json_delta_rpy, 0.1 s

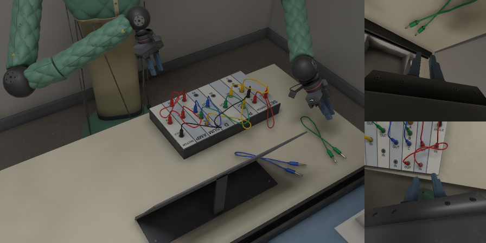R 564 165 1033, 28 23 -93, 64 -77 0, 29. L 853 763 947, 44 48 -76, -73 68 0, 20. Camera 1775 8 1938, -70 15 -70, 21 98 0

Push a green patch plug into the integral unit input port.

{"right": {"position": {"x": 0.0, "y": 0.1, "z": 0.0}}, "left": {"position": {"x": 3.3, "y": 3.1, "z": -15.4}, "rotation": {"roll": 1.9, "pitch": -2.2, "yaw": -5.0}}}
